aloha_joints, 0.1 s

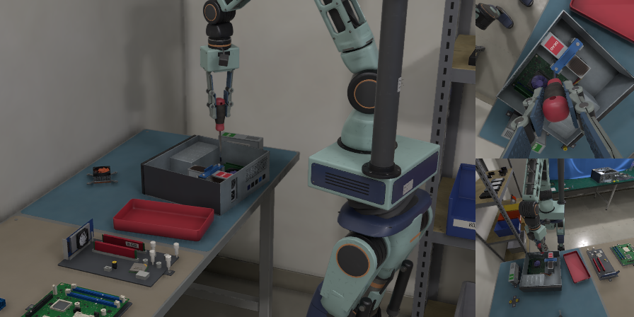R joints -23 22 -24 108 11 52 22, 484 26 266, 0 0 -100, 47 88 0, 29. Torso joints 436. Base. Camera -775 1574 945, 56 -73 -38, -79 -61 0
[-0.403, 0.382, -0.418, 1.883, 0.192, 0.912, 0.382, 0.21, 0.436, 0.000, 0.000, 0.000]

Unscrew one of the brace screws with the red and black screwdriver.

[-0.480, 0.396, -0.517, 1.882, 0.239, 0.922, 0.840, 0.14, 0.436, 0.000, 0.000, 0.000]
